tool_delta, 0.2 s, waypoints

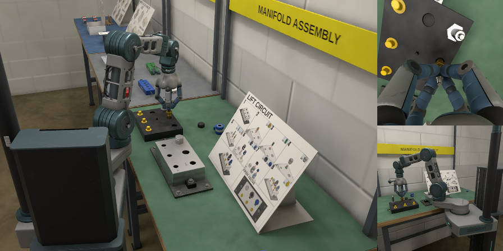R -81 702 1427, 0 100 0, 100 0 -2, 7, tips 0 -13 157, 12 0 157, 0 13 157, -14 0 157. Base. Camera 1701, 0 49 87, 100 -1 0

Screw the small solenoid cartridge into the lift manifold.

R492504473500500492493t500520488i472500480m500472480r531500479 B500500500
